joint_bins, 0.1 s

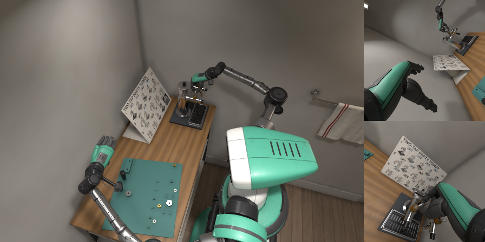R joints 79 111 -64 99 105 -57 -11, 405 -576 1068, 7 0 -100, 100 -2 7, 0, tips 16 38 124, 16 56 126, 7 44 67, -10 41 60, -21 40 54. L joints 89 30 -57 66 122 -60 -76, 642 30 1162, 42 -50 -76, 14 86 -49, 96, tips 15 12 123, 21 -106 124, 4 -106 125, -13 -107 122, -28 -104 102. Torso joints 249. Base. Camera 169 501 2084, 18 -62 -76, -95 -30 2

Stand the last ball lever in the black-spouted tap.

128 128 127 128 128 129 128 0 128 128 128 128 128 128 128 128 128 128 128 128 128 128 128 128 128 128 128 128 128 128 255 128 128 128 128 128 128 128 128 128 128 128 128 128 128 128 128 128 128 128
